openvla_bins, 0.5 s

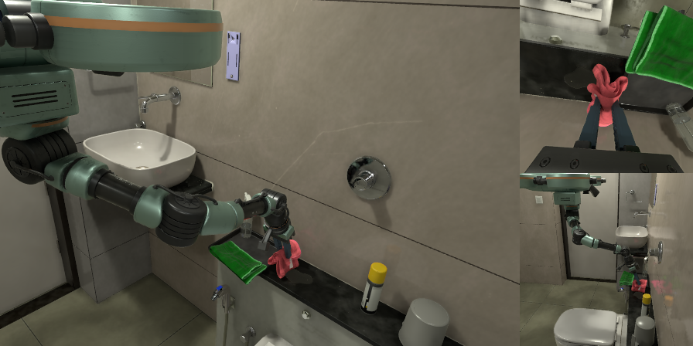R 75 242 1066, 18 69 70, -81 -29 50, 18. Camera 1293, 7 -91 -42

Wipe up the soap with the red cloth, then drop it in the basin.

127 152 138 128 128 128 30
